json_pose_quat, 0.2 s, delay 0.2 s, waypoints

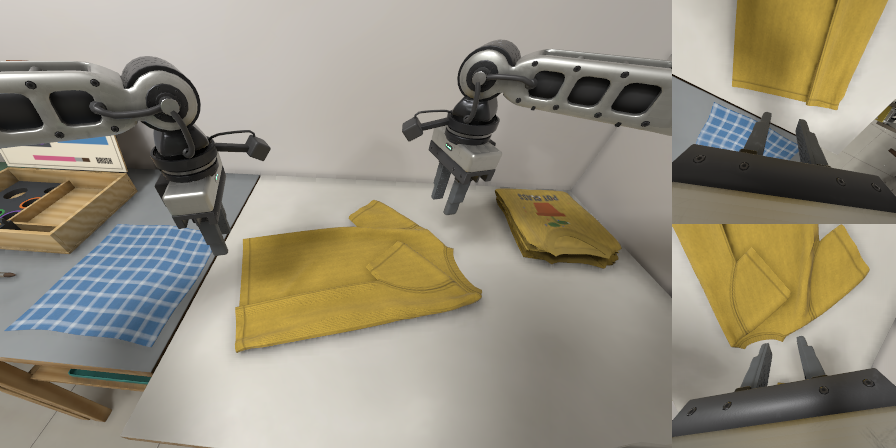R 453 -290 935, 0 -1 -100, 100 0 0, 36. L 441 99 934, 0 0 -100, -100 0 0, 36. Base. Head -12 43. Camera 121 -17 1230, 72 -15 -68, -21 -98 0
{"right": {"position": [0.453, -0.290, 0.935], "rotation": [0.001, 0.707, 0.707, -0.003], "gripper": 0.036}, "left": {"position": [0.441, 0.099, 0.934], "rotation": [0.000, -0.706, 0.708, 0.003], "gripper": 0.036}, "base": [0.000, 0.000, 0.000], "head": [-0.210, 0.749]}

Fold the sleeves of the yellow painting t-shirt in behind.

{"right": {"position": [0.519, -0.272, 0.908], "rotation": [0.004, 0.708, 0.707, -0.001]}, "left": {"position": [0.478, 0.089, 0.904], "rotation": [0.003, -0.706, 0.708, 0.000]}}
